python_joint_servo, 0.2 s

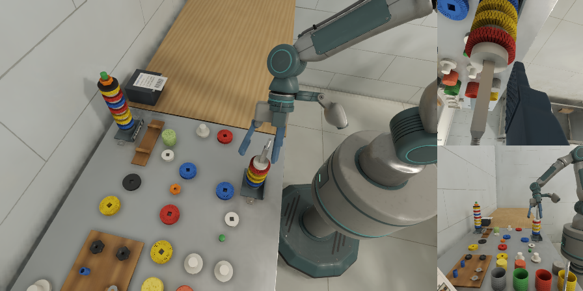R joints -13 11 124 41 60 -115, 377 224 168, -22 53 -82, -97 -24 10, 72. Torso joints 89. Camera 384 591 714, 21 -51 -83, -90 -44 4
arm.servo_j([-0.223, 0.187, 2.162, 0.722, 1.039, -2.016])
arm.gripper.move(0.072)
torso.move(0.089)

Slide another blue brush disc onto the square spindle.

arm.servo_j([-0.160, 0.177, 2.116, 0.671, 1.120, -2.025])
